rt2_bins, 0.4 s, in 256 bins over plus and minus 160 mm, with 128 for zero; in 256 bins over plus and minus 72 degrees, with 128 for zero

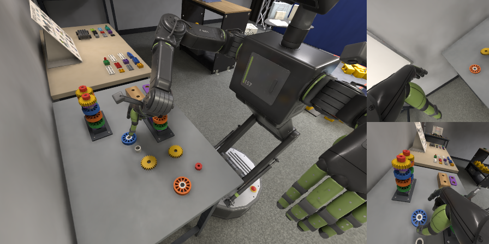R 571 -155 88, 39 -10 -91, -26 -97 0, 50, tips 15 2 124, 15 91 125, 7 43 74, -9 40 66, -21 39 59. L 417 327 309, 0 0 -100, -100 0 0, 96, tips 15 12 123, 21 -106 124, 4 -106 125, -13 -107 122, -28 -104 102. Base. Camera 669 310 565, -42 -57 -71, -84 53 7

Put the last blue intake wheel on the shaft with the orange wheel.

0 129 128 104 128 128 121 124 128 128 128 128 128 128 128 128 128 128 128 128 128 128 128 128 128 128 128 128 128 0 128 128 128 128 128 128 128 128 128 128 128 128 128 128 128 128 128 128
